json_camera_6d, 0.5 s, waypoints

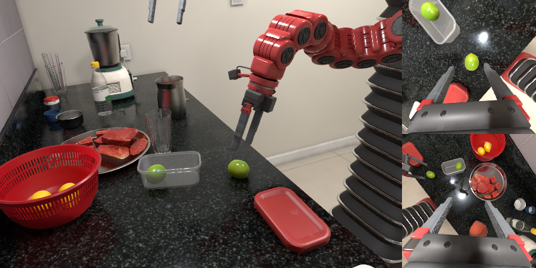R -104 -334 892, -15 99 5, -94 -16 32, 80. L 106 21 779, -26 90 35, 54 -17 83, 72. Camera 462, -6 -90 -44
{"right": {"position": [-0.104, -0.334, 0.892], "rotation": [-0.319, 0.002, -0.948, -0.936, -0.156, 0.315], "gripper": 0.080}, "left": {"position": [0.106, 0.021, 0.779], "rotation": [-0.804, -0.400, 0.440, 0.537, -0.171, 0.826], "gripper": 0.072}}

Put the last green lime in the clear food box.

{"right": {"position": [-0.104, -0.334, 0.892], "rotation": [-0.319, 0.002, -0.948, -0.936, -0.158, 0.315], "gripper": 0.080}, "left": {"position": [0.113, 0.034, 0.786], "rotation": [-0.825, -0.385, 0.413, 0.513, -0.207, 0.833], "gripper": 0.072}}
